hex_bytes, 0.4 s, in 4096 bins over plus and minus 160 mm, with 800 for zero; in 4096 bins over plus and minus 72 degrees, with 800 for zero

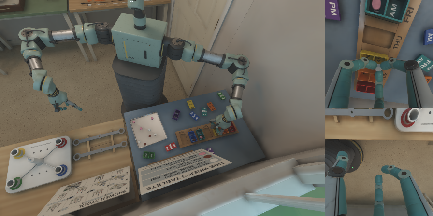R -532 860 444, 0 100 0, -98 0 21, 62, tips 0 -85 146, 13 8 147, -14 8 147. L 431 909 348, 0 100 0, -86 0 52, 11, tips 0 12 131, 12 -6 132, -13 -7 132. Base. Camera 959, 7 88 47, 100 -7 0

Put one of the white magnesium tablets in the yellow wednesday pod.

80080080080080080092080080080080080080080080080080480183F7FF7FE7F3FFF800800800800800800800800800800800800
